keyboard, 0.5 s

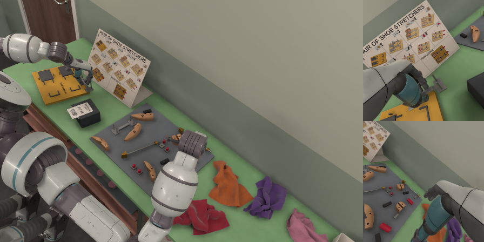R 178 1045 757, 0 100 0, 46 0 89, 119, tips 21 -14 152, 30 130 154, 6 130 155. L -406 1216 1340, -2 100 -3, -78 -4 -63, 7, tips 21 -42 153, 33 -70 154, 9 -70 154. Base. Camera 1303, 9 74 67, 99 -13 0

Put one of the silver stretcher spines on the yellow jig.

L> a76 f21 w50 e7 x7 thumb 1 1 1
